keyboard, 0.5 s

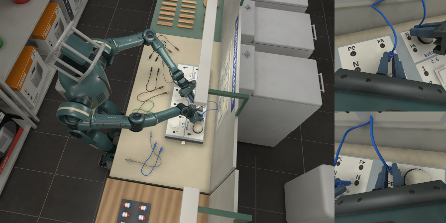R 265 1487 749, 66 74 13, 19 0 -98, 12. L 225 1477 868, 56 69 -47, -64 -1 -77, 11. Base. Camera 1572, 3 88 47, 100 -3 0

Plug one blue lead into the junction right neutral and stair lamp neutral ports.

R> f7 x11 L> f13 x11
